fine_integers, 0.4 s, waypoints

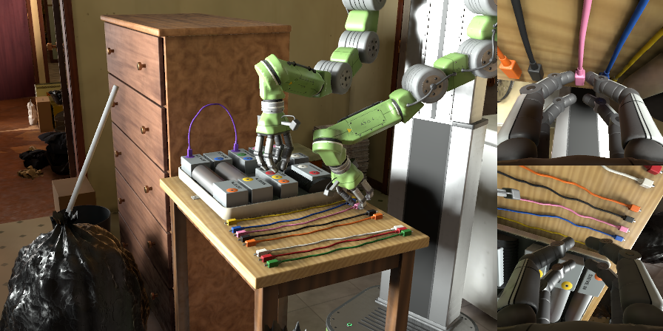R 551 -140 169, 0 6 -100, 100 0 0, 14, tips 19 -15 147, 18 15 147, -18 14 147, -18 -15 146. L 288 -31 26, -58 9 -81, -15 -99 0, 12, tips 18 13 147, 18 -15 147, -18 -13 146, -18 12 147. Base. Camera 1609 808 636, -67 -67 -31, -70 71 0
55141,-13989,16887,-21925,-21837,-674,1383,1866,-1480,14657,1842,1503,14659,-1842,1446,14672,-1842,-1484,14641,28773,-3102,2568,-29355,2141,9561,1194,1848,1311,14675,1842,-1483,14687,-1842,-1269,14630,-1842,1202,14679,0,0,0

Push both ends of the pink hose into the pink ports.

55403,-14071,16707,-21797,-21991,-615,1338,1873,-1561,14699,1842,1513,14702,-1842,1477,14682,-1842,-1514,14652,28467,-3105,2630,-29352,2146,9610,0,1848,-318,13893,1842,877,13550,-1842,884,13566,-1842,-999,13507,-12,23,4
